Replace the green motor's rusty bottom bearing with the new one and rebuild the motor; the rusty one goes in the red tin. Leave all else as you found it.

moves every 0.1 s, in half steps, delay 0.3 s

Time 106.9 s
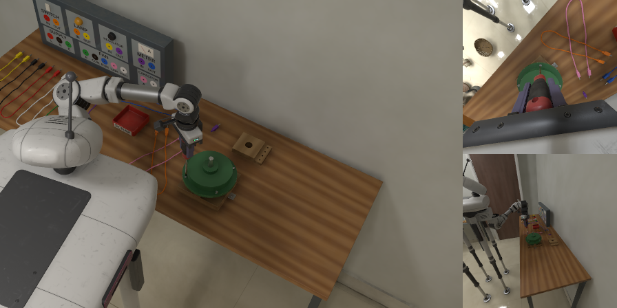C552 R490842517500600500458500591033e405807535

R500500502500624500500e500500500
R498500502500624500500e496492496
R498500500500624500500e496492496
R500500500500624500500e500502502
R502500502500624500500e502498500
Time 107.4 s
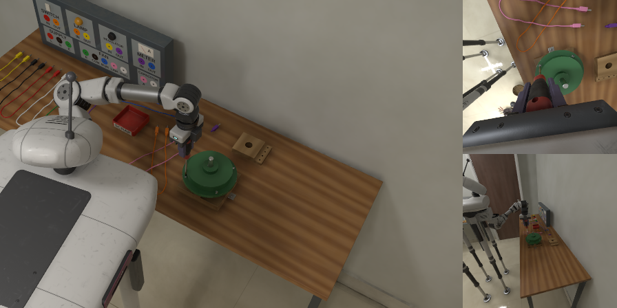C552 R490843517500600500562500578033e405808535

R500500502500624500500e500496498
R500500500500624500500e502504502
R500498500500624500500e502504502
R502500502500624500500e500498500
R502500502500620500500e504506504
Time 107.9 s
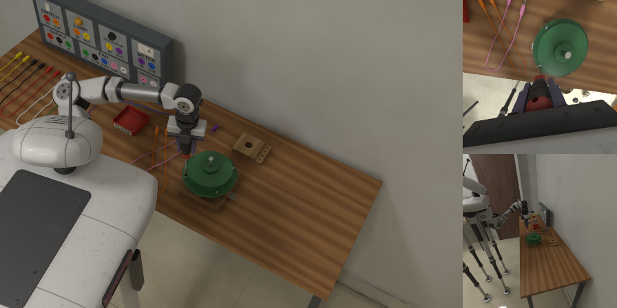C552 R490843518500600500598500479033e404807535

R502502500500604500500
R502504500500582500500
R500510500500548500500e504516506
R500514500500512500500e490494496
R498512500502472500500e486476488
